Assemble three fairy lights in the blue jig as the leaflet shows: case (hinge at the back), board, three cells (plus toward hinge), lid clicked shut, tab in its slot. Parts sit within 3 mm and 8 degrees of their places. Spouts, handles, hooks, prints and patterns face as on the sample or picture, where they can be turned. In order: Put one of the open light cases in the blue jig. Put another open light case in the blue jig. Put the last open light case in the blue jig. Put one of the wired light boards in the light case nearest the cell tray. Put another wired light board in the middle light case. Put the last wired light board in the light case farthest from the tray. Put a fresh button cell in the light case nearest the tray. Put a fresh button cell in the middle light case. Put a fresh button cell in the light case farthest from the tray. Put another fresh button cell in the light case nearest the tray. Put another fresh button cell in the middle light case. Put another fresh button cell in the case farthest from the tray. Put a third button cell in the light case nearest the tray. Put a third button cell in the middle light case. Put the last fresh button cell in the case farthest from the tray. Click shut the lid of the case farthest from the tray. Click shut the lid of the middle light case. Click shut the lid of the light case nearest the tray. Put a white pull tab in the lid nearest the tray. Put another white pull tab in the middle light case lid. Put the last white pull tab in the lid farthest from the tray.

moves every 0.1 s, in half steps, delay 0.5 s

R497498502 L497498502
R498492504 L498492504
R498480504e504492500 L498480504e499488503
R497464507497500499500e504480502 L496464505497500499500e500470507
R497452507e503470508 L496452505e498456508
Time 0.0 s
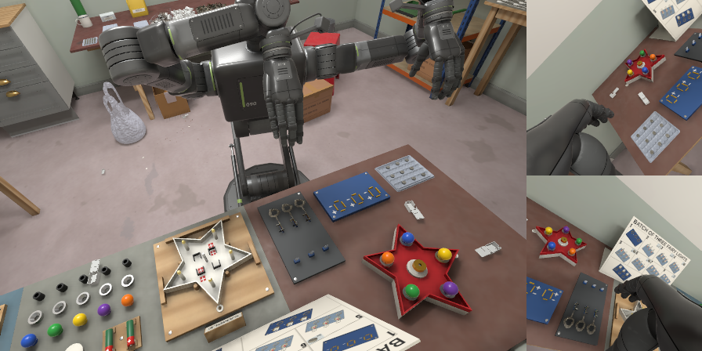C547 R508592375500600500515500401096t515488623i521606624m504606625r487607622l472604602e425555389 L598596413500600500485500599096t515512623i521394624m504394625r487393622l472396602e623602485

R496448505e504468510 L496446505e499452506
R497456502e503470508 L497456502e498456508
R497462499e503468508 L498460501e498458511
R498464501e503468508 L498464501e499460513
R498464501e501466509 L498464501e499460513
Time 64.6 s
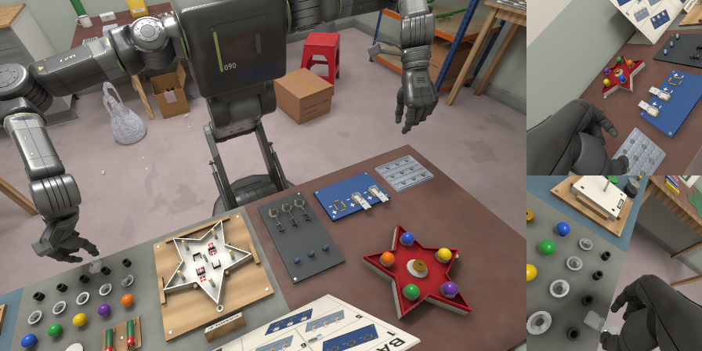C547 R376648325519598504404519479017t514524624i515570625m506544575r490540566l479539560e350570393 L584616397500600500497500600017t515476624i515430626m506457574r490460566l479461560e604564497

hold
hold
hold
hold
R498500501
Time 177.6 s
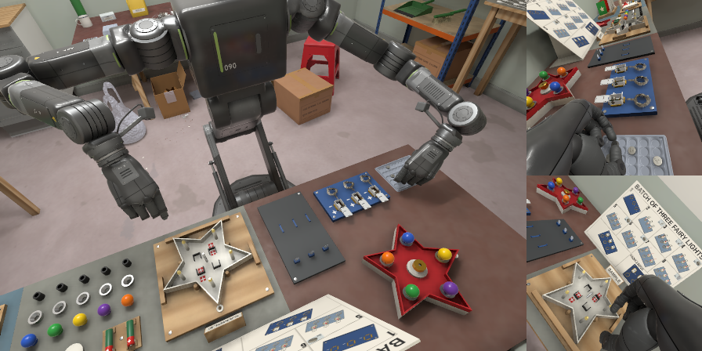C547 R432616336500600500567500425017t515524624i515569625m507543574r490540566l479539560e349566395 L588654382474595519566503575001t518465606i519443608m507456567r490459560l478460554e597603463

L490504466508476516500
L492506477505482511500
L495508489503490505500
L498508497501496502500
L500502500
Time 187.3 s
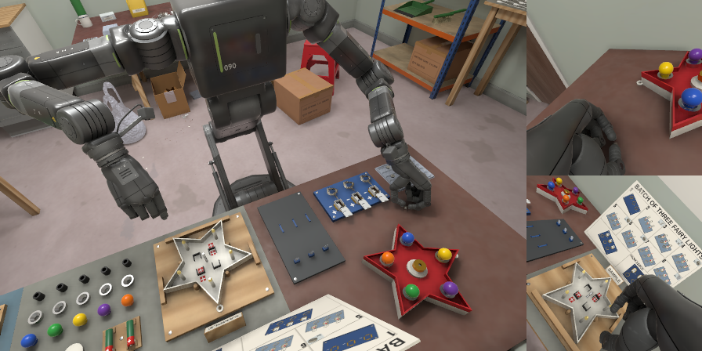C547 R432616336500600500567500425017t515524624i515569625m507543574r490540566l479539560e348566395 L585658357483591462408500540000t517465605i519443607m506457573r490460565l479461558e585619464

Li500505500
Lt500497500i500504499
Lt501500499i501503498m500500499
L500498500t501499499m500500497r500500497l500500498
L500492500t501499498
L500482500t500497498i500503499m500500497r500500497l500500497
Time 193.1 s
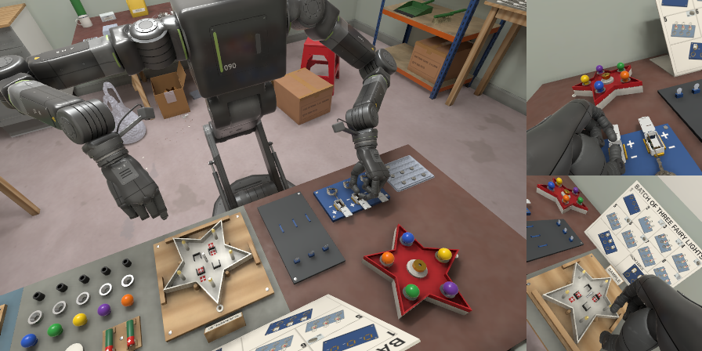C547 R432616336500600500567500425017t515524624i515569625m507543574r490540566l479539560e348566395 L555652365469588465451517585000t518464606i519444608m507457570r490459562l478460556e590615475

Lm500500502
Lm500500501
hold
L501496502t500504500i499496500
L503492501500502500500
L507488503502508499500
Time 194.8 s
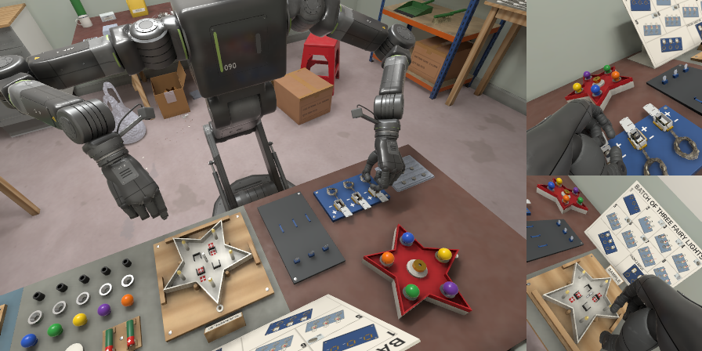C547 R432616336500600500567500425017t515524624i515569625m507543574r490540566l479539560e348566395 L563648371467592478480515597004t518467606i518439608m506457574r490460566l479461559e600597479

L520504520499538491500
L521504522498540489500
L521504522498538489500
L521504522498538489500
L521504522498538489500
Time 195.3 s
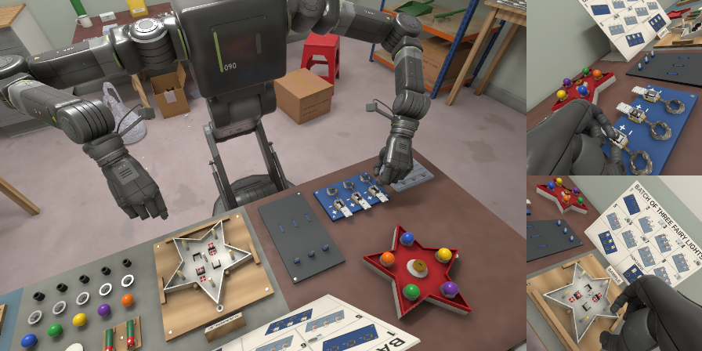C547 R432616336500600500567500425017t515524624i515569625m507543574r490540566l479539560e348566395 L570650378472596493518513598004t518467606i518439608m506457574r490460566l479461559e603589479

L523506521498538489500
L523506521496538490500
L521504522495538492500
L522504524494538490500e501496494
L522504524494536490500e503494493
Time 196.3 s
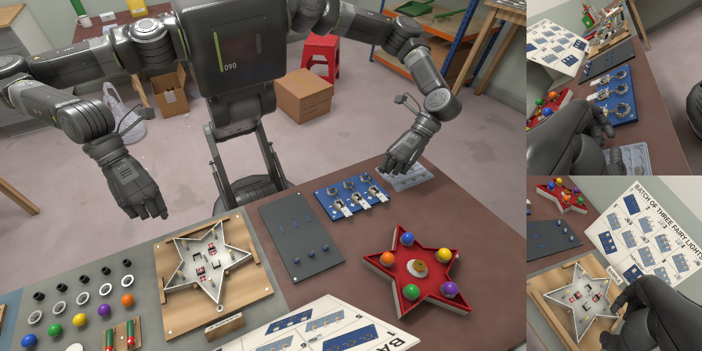C547 R432616336500600500567500425017t515524624i515569625m507543574r490540566l479539560e348566395 L582653390489599501578508562004t518467606i518439608m506457574r490460566l479461559e603590476

L503512505499506498500
L501508502
hold
hold
hold
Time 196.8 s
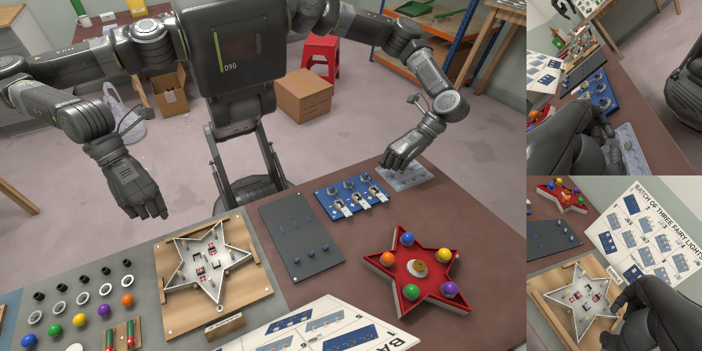C547 R432616336500600500567500425017t515524624i515569625m507543574r490540566l479539560e348566395 L587655395493600498592507539004t518467606i518439608m506457574r490460566l479461559e603591475

L498500501
L498500504
L498502508
L496504509
L495506508
L499508506
L499508503
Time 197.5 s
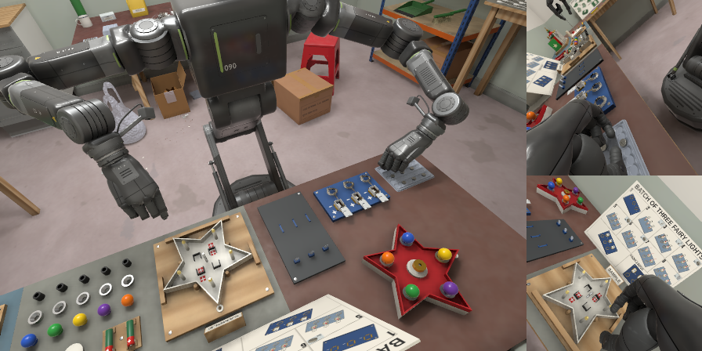C547 R432616336500600500567500425017t515524624i515569625m507543574r490540566l479539560e348566395 L587657395494600498593506537004t518467606i518439608m506457574r490460566l479461559e603592475

L500508500
hold
L500502500
hold
hold
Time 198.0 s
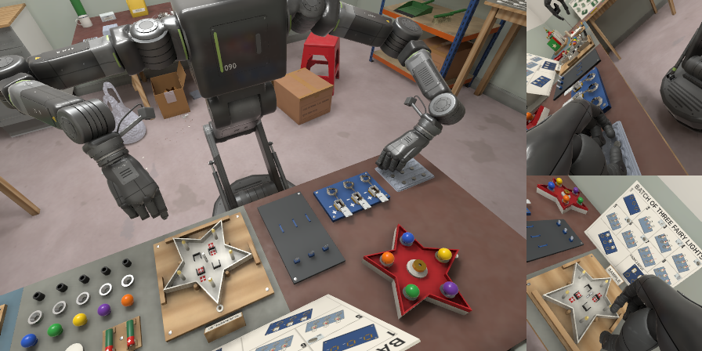C547 R432616336500600500567500425017t515524624i515569625m507543574r490540566l479539560e348566395 L586659397494600498593506537004t518467606i518439608m506457574r490460566l479461559e603592476

Lt500496501i501505500
hold
Li500505500
Lt500503500i500501499
L500502500t500500499i500503498m500500499r500500499l500500499
Lm500500497r500500497l500500497
hold
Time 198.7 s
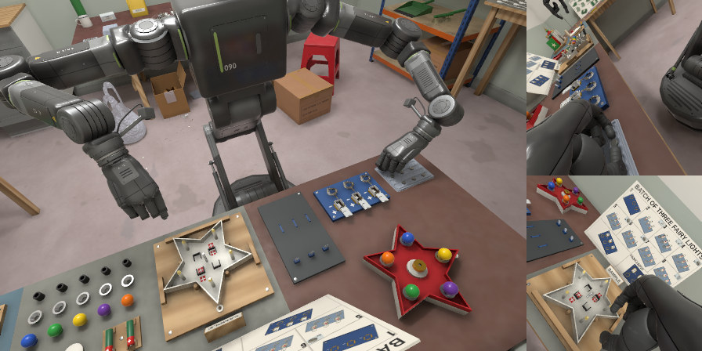C547 R432616336500600500567500425017t515524624i515569625m507543574r490540566l479539560e348566395 L586660397494600498593506537001t518465606i519441608m506457574r490460566l479461559e602592476

Lm500500497r500500497
L500494500m500500497r500500497l501499498
L500484500t500498500m500500497
L500478493503494501500
L499476484508488502500i500502499m500500498r499499499l500500499
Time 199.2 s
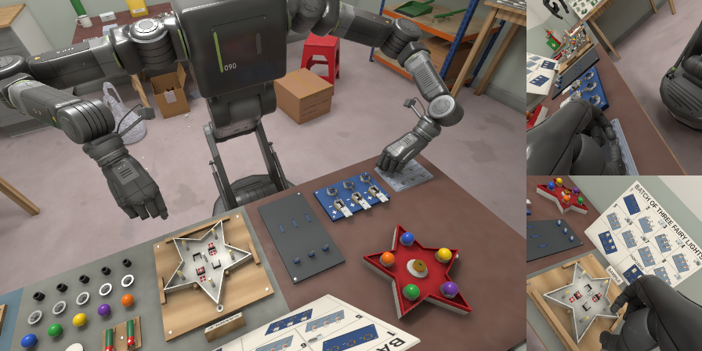C547 R432616336500600500567500425017t515524624i515569625m507543574r490540566l479539560e348566395 L586660397494600498593506537000t518465605i518443607m506457573r490460565l478461558e602592476

L497482473513482506500i500502500
L496490464517474508500
L495496458520470509500
L496496455520468509500m500500501
L495498458519468512500
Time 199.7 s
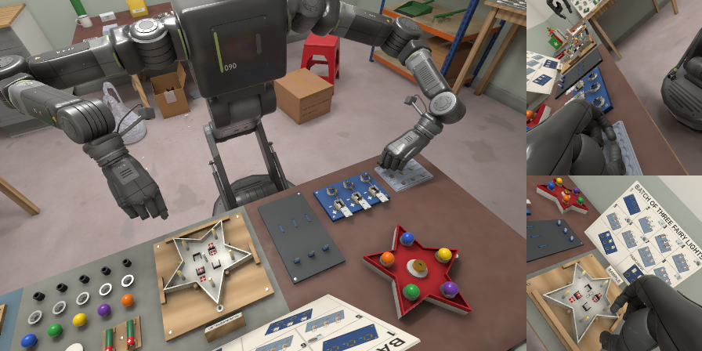C547 R432616336500600500567500425017t515524624i515569625m507543574r490540566l479539560e348566395 L586657396494600499591506540000t518465606i519443607m506457568r490460561l479460555e603591476

L496498460517470513500
L496498460517470513500
L496498460516470514500e492502465
L497498462514468515500
L499496461515468516500
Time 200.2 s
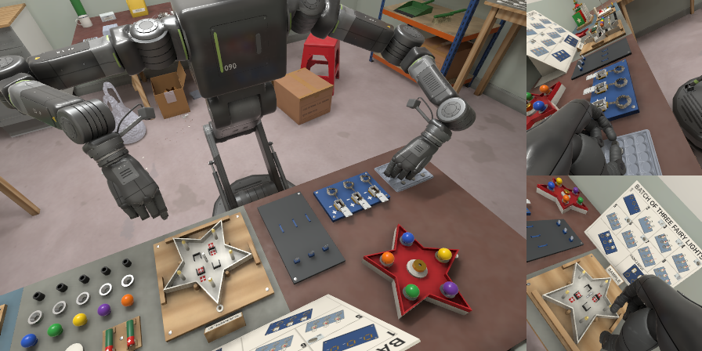C547 R432616336500600500567500425017t515524624i515569625m507543574r490540566l479539560e348566395 L585655386484598513578504563000t518465606i518443608m506457568r490459560l478460554e602594468

L499498461513468518500
L499498461511470517500
L496500464511472517500
L498504471508474516500
L499506479505482511500
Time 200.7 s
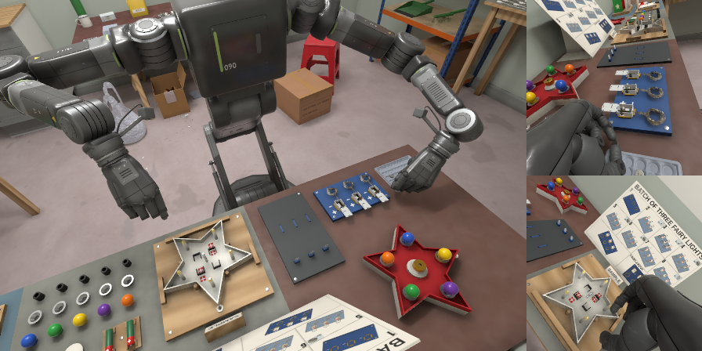C547 R432616336500600500567500425017t515524624i515569625m507543574r490540566l479539560e348565395 L583654376466592521556502583000t518465606i518443608m506457568r490459560l478460554e599596458

L499508491503490505500
L498506497
hold
hold
hold
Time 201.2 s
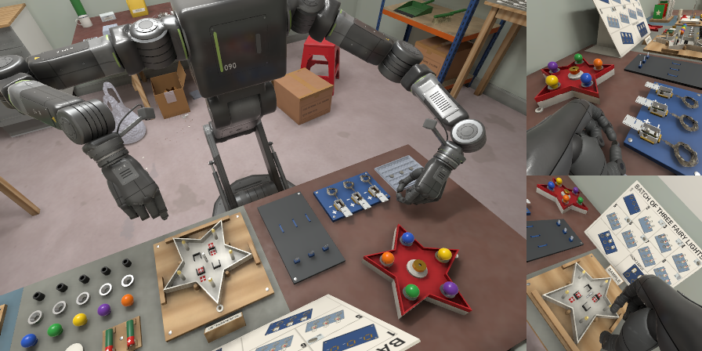C547 R432616336500600500567500425017t515524624i515569625m507543574r490540566l479539560e348565395 L582655366447583519533500594000t518465606i518443608m506457568r490459560l478460554e596599451

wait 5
L499498503
hold
hold
hold
L497504502
L494508502
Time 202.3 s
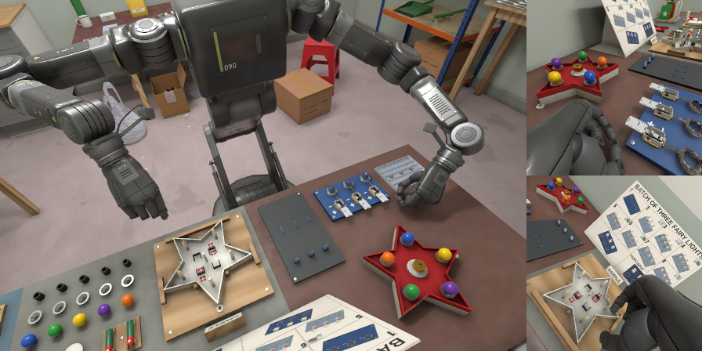C547 R432616336500600500567500425017t515524624i515569625m507543574r490540566l479539560e348565395 L582656365446582518531499595000t518465606i518443608m506457568r490459560l478460554e595600450

L492510503
L492508503
L492504505
L492500505
L495498503
L496498500
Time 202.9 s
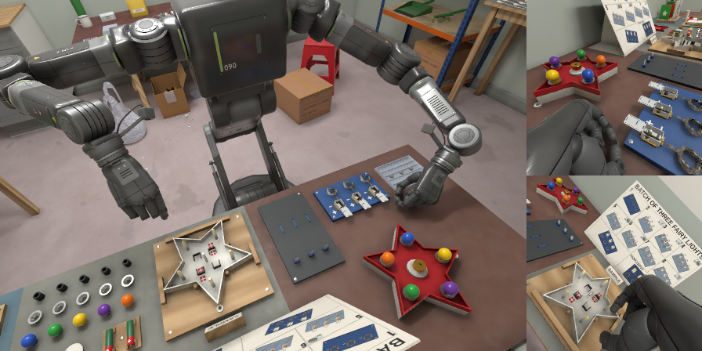C547 R432616336500600500567500425017t515524624i515569625m507543574r490540566l479539560e348565395 L581657366446582518531499595000t518465606i518443608m506457568r490459560l478460554e595600451

L496500500
L495500503
L497500502
L497500502
Li500503498
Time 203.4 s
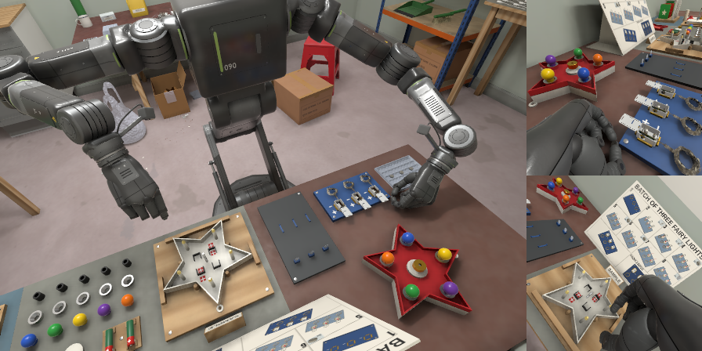C547 R432616336500600500567500425017t515524624i515569625m507543574r490540566l479539560e348565395 L579658366446582518531500595000t517465606i518443608m506457568r490459560l478460554e595601452

hold
L498498501
hold
L503498501
L508496497
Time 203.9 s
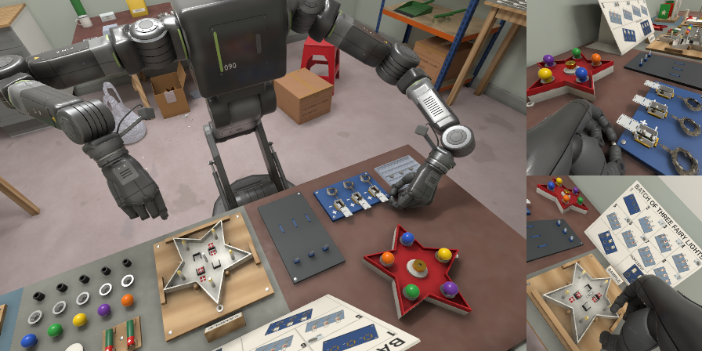C547 R432616336500600500567500425017t515524624i515569625m507543574r490540566l479539560e348565395 L578659367446582518531499595000t517465606i518443608m506457568r490459560l478460554e595601452

L514496491
L516498485498504501500
L518500479499506503500
L519498474501508502500
L518498472501508502500
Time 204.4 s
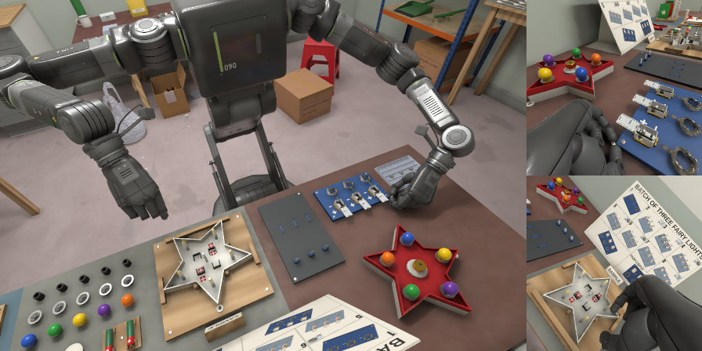C547 R432616336500600500567500425017t515524624i515569625m507543574r490540566l479539560e348565395 L578658367446582518531499595000t517465606i518443608m506457568r490459560l478460554e595601452

L516500473500508500500
L513502483500506500500
L506502491500504500500
L503502498
L503502501
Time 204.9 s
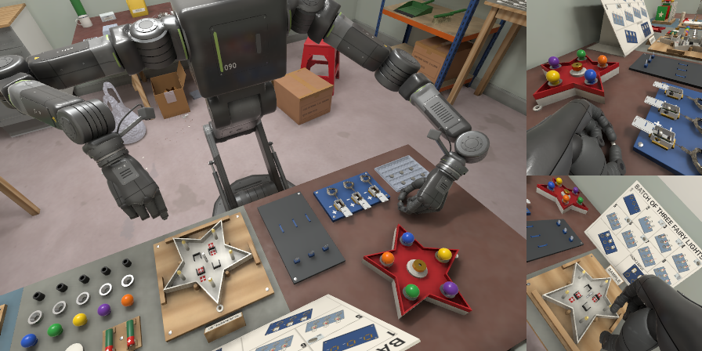C547 R432616336500600500567500425017t515524624i515569625m507543574r490540566l479539560e348565395 L582658362445581520535500594000t517465606i518443608m506457568r490459560l478460554e592601443

hold
hold
hold
Lt500499499i500501499
Lt500499500i500501500
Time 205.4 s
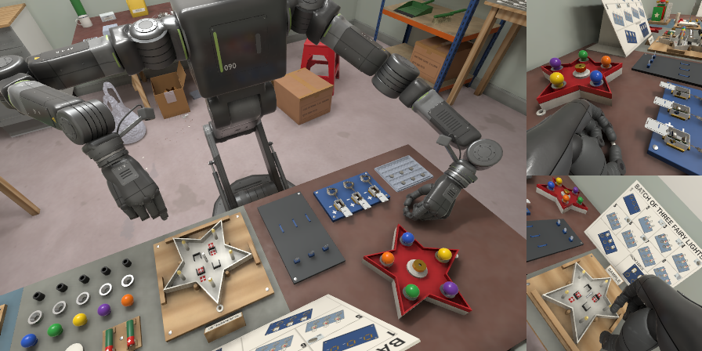C547 R432616336500600500567500425017t515524624i515569625m507543574r490540566l479539560e348565395 L585659358446581523539500592000t517465606i518443608m506457568r490459560l478460554e586599431

Lt500501500i500499500
Lt500502500i500498500
Lt500503500
Lt500502500i500498500
L498496501t500500501i499498500m500500502r500500502l500500502
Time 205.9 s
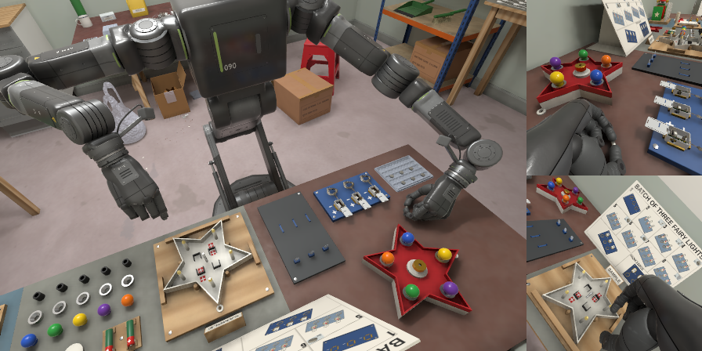C547 R432616336500600500567500425017t515524624i515569625m507543574r490540566l479539560e348565395 L585659358446581523539500592000t518465606i518443608m506457568r490459560l478460554e586599431

L498494501t500499500m500500504r500500503
L501492502500498500500i500499500m500500505r500499503l500500503
L502490503500496500500m500500502r500500502
L502490503499488498500m500500502r500500502l500500502
L503490505499480498500
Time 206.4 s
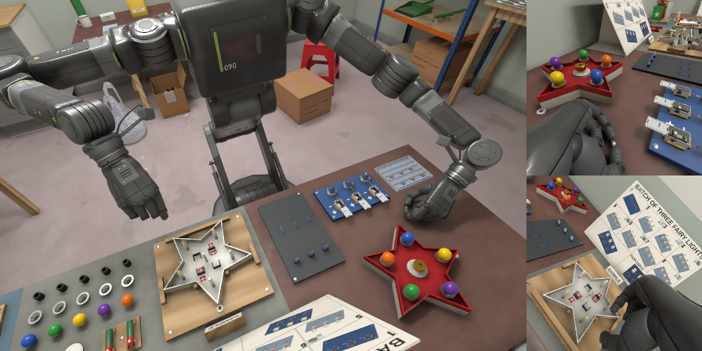C547 R432616336500600500567500425017t515524624i515569625m507543574r490540566l479539560e348565395 L585659358446581523539500592004t518468606i518441608m506456568r490459560l478460554e586599431

L502490506500472496500m500500502r500500502e535500567
L502492506500466496500e535498575
L501496509498462497500r500501501l501501501e533498574
L503498508498460497500
L502496506500462496500
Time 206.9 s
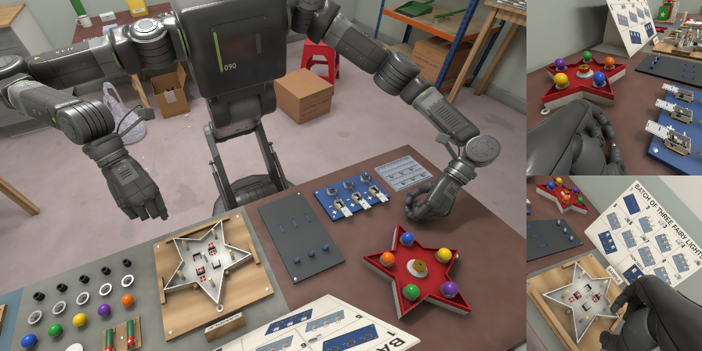C547 R432616336500600500567500425017t515524624i515569625m507543574r490540566l479539560e348565395 L585658358445581520535500594004t517467606i518439608m506457573r490459564l478460558e588600436

L502496506500462496500
L502496506500462496500
L502496506501460494500
L500496504502460496500
L500496504501460497500
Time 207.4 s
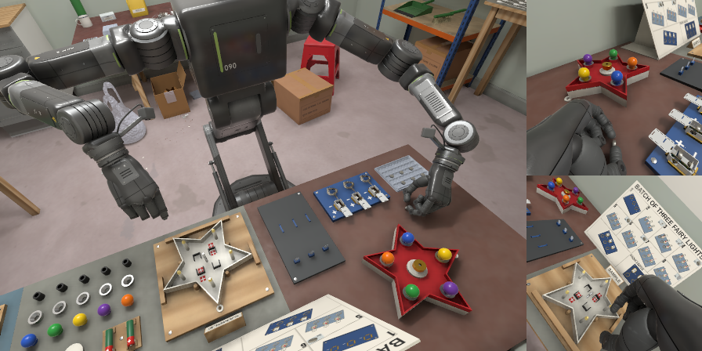C547 R432616336500600500567500425017t515524624i515569625m507543574r490540566l479539560e348566395 L586657359445584501501500600004t517467606i518439608m506457574r490460566l479461559e597599454

L499496506501462497500
L499496506502462496500
L500496504502460496500
L502498503502460496500
L501498502502460496500
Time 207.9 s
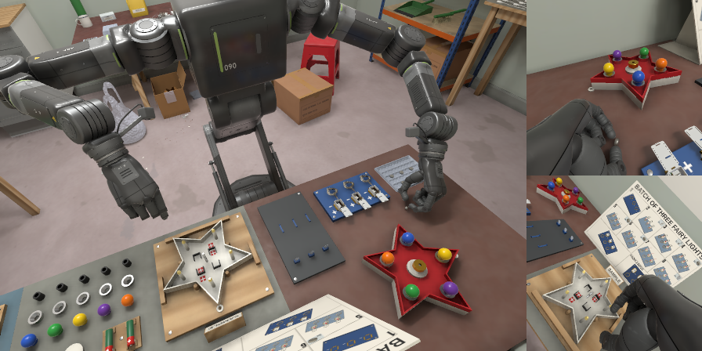C547 R432616336500600500567500425017t515524624i515569625m507543574r490540566l479539560e348566395 L586656359452586483466500594004t517467606i518439608m506457574r490460566l479461559e601594465

L501496502502460496500
L502496503502460496500
L501496502505460497500
L501496502505462497500
L499498503503468498500e492514479
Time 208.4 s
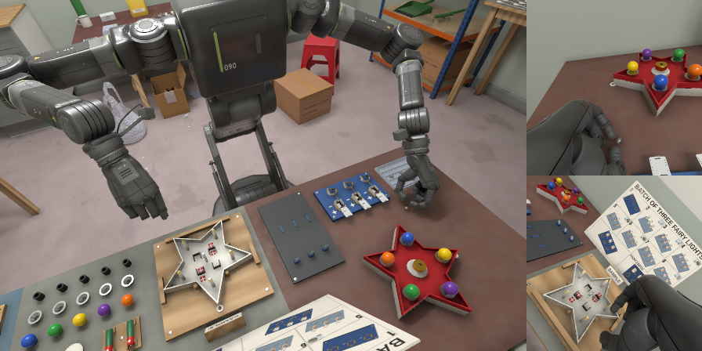C547 R432616336500600500567500425017t515524624i515569625m507543574r490540566l479539560e348566395 L586656360464588470436500577004t517467606i518439608m506457574r490460566l479461559e602594469

L499500503502474499500
L500498500502482499500
L500498500502490499500
hold
hold
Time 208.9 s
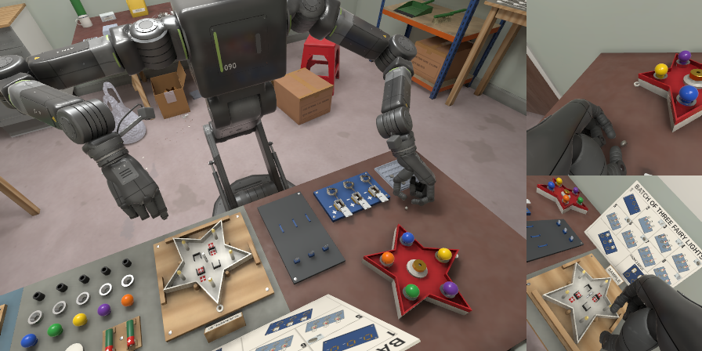C547 R432616336500600500567500425017t515524624i515569625m507543574r490540566l479539560e348566395 L587655360477590463414500552004t517467606i518439608m506457574r490460566l479461559e598601467

hold
hold
hold
L503500501
hold
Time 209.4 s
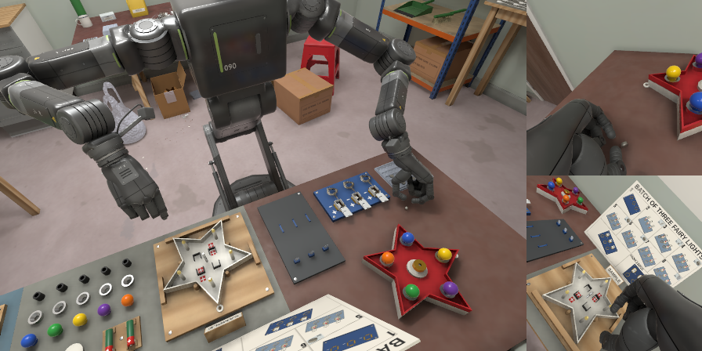C547 R432616336500600500567500425017t515524624i515569625m507543574r490540566l479539560e348566395 L587655361484591461408500539004t517467606i518439608m506457574r490460566l479461559e597603464

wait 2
L497502495t500499500i500501500
L495504489t500497499i500503499m500500498r500500498l500500499
L494506483t500499500i500501500m500499500r500499500l501500500
L494506483t500498499i500502499m500500498r500500499l500500499
L495508489500498500500t500500501i500500501m500500501r500500501l500500501
L498508497t501500500i500502500
L500506500t500499499i500502499m500500498r500500498l500500498
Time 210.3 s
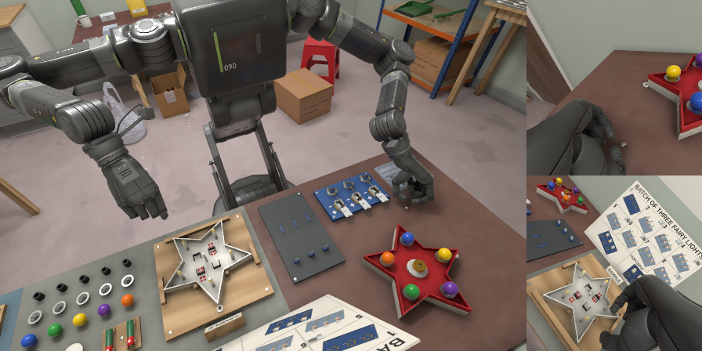C547 R432616336500600500567500425017t515524624i515569625m507543574r490540566l479539560e348566395 L587655360484591461408500539003t517467606i518440608m506457574r490460566l479461559e597603464

L501504502t500499500i500501500m500500501r500500501l501500500
Lt500500501i500499500r500500501
hold
Ll500500501
hold
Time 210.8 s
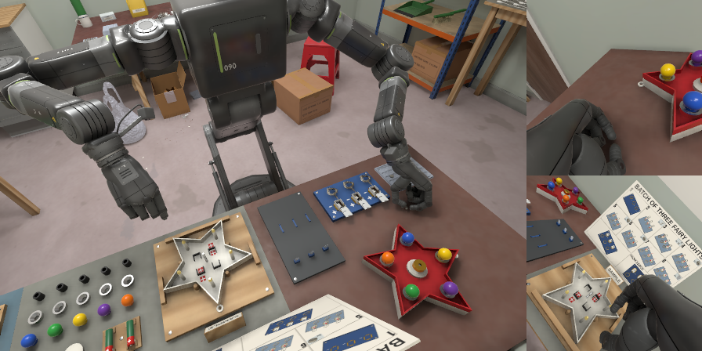C547 R432616336500600500567500425017t515524624i515569625m507543574r490540566l479539560e348566395 L586658357484591461408500538001t518465606i518441608m506457574r490460566l478461559e595606460

Lt499498500i500503500
Lt499496500i500505500
Lt500496500
Lt500496500i500505500
Lt500501500i500501500
Lt501499498i501502498m500500498r500500498l500500499
L501496502m500500497r500500497l500500497
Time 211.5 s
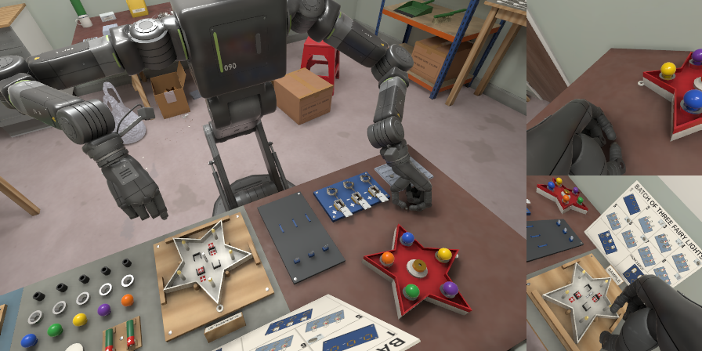C547 R432616336500600500567500425017t515524624i515569625m507543574r490540566l479539560e348566395 L586658357484591461408500538000t518464607i518443608m506457574r490460566l479461560e595606460

L501490502t500497498i500503498m500500497l501500497
L500484500i500503499m500500497r500500497
L497476499500502500500m500500497l501499498
L491470501500504500500r500499498
L478468502499510498500
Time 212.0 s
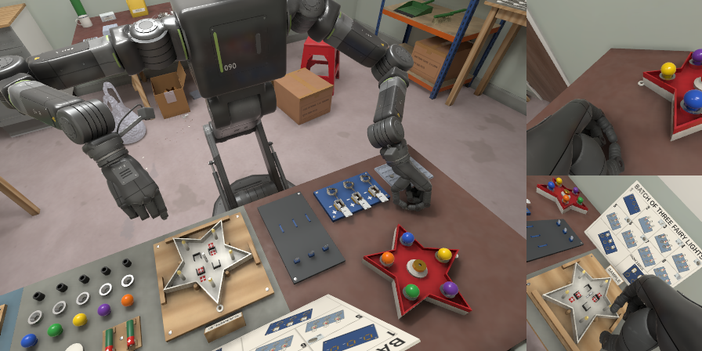C547 R432616336500600500567500425017t515524624i515569625m507543574r490540566l479539560e348566395 L586658357484591461408500538000t518462607i519446608m507457573r490460566l479461559e595606460

L464474504498516497500
L448482504497524495500
L437488505496530493500e503494505
L429494507494534494500
L424494508492536495500
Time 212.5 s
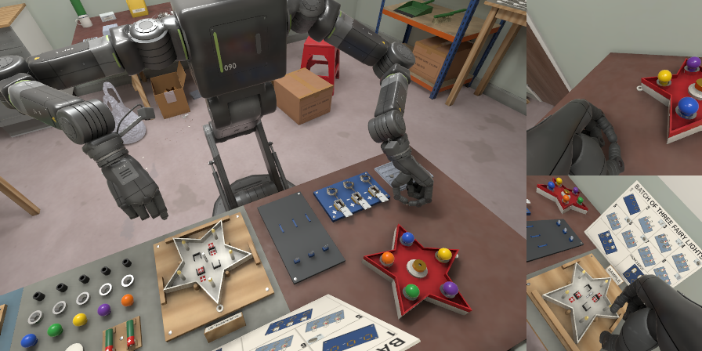C547 R432616336500600500567500425017t515524624i515569625m507543574r490540566l479539560e348566395 L585653357483591461408500540000t517462606i519446608m507457569r490459562l479460556e596604461

L422498507492536495500
L423496506492536495500
L428498505492534495500
L433500507492532495500e497502495
L442502506493526497500
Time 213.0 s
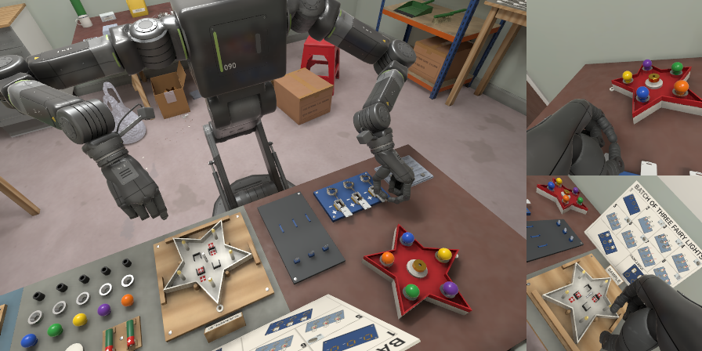C547 R432616336500600500567500425017t515524624i515569625m507543574r490540566l479539560e348565395 L568649358478590462422507562000t517462606i519446608m507457569r490459562l479460555e596603462

L457502503494520499500
L473502503497514499500
L487502501
hold
hold
